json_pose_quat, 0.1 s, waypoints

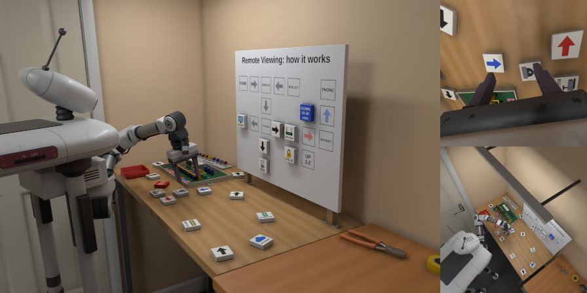R 576 -95 83, 18 -6 -98, -94 27 -19, 68. Base. Camera -317 -1136 523, 70 68 -23, 69 -72 -3
{"arm": {"position": [0.576, -0.095, 0.083], "rotation": [0.053, -0.599, 0.795, -0.079], "gripper": 0.068}, "base": [0.000, 0.000, 0.000]}

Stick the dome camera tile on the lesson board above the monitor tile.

{"arm": {"position": [0.567, -0.062, 0.061], "rotation": [0.014, -0.601, 0.799, -0.021]}, "base": [-0.001, 0.000, 0.000]}
